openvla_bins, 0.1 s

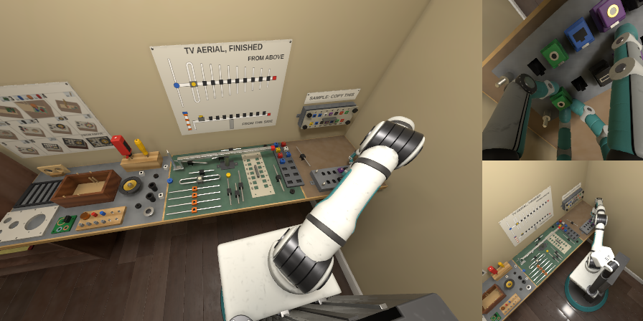R 632 38 895, 0 66 75, -15 -74 65, 24, tips 0 -22 145, 98 -32 141, 8 17 145, -8 17 145, -89 -29 145. Base. Camera 758, 0 -64 -77

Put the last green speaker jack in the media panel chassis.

128 124 123 128 128 128 42 128 128 128 128 128 128 129 129 128 128 128 128 128 128 128 128 128 128
